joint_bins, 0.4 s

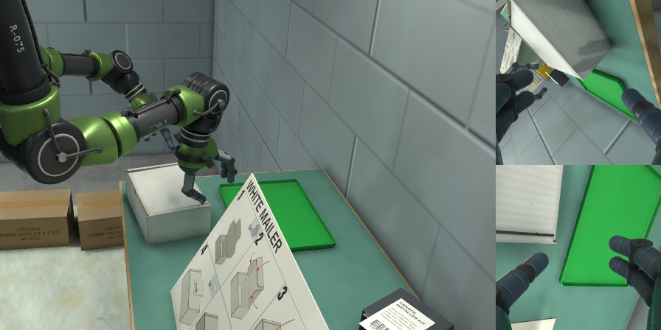R joints -9 2 94 5 -107 7, 517 -141 952, 47 8 -88, 88 1 47, 59, tips 0 -38 146, 12 37 146, -12 38 147. L joints 15 15 60 43 -63 -158, 556 160 933, -9 -88 -47, 76 24 -61, 85, tips 0 52 145, 12 -51 147, -12 -51 146. Torso joints 814. Base. Camera -118 -1009 1585, 57 68 -47, 78 -62 6

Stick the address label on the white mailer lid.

173 159 85 109 124 84 119 128 128 128 128 128 128 128 128 128 128 128 129 128 128 128 173 128 128 128 128 128 128 128 128 128 128 128 128 128
